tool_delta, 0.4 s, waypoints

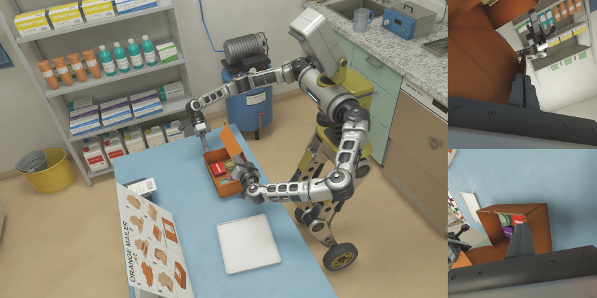R -204 1077 1218, 20 74 -64, -23 67 70, 0. L -61 981 1047, -31 0 95, -74 -63 -24, 2. Base. Camera 1165, -8 66 75, 99 11 0

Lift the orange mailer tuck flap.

R500502502499500500505 L477513500501500583498 B500500500
